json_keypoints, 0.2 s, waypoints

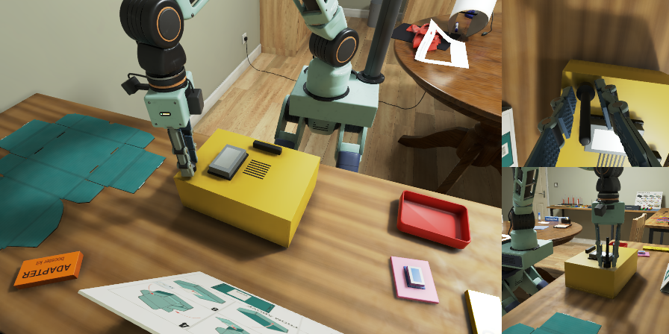R 539 -226 129, 1 0 -100, -96 -27 -1, 31. Base. Camera 905 56 545, -66 -25 -71, -32 95 -4
{"arm": {"points": [537.6, -226.0, 249.5, 563.0, -219.6, 129.7, 514.3, -233.2, 129.3]}, "base": [0.0, 0.0, 0.000]}

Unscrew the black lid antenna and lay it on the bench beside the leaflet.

{"arm": {"points": [537.9, -225.5, 249.5, 563.2, -232.5, 129.7, 514.1, -220.3, 129.3]}, "base": [-0.1, 0.0, 0.000]}
